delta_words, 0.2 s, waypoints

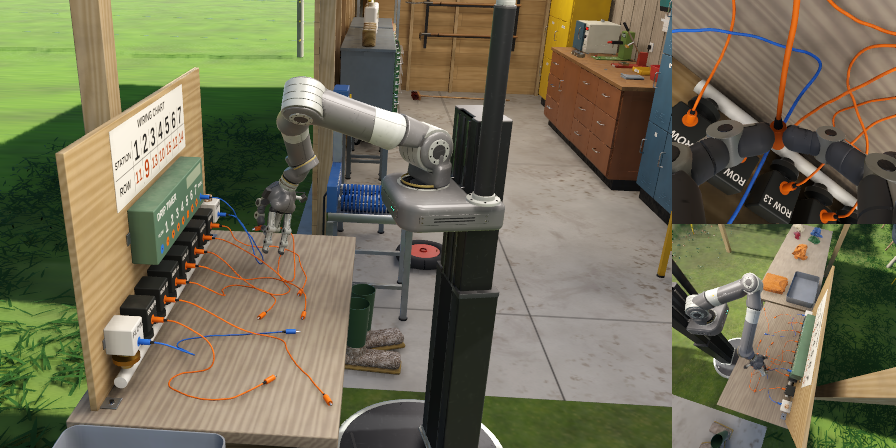R -219 840 2008, -47 87 13, 44 36 -82, 6, tips 0 -20 159, 30 103 172, 0 9 161, -30 103 172. Base. Camera 1005, 1 38 93, 100 -3 0

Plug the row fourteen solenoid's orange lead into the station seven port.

R left 38 up 43 near 27 tipaway 9 cw 13 tipleft 7 close 6t500514492i500502499m500478485r500502498 B500500501
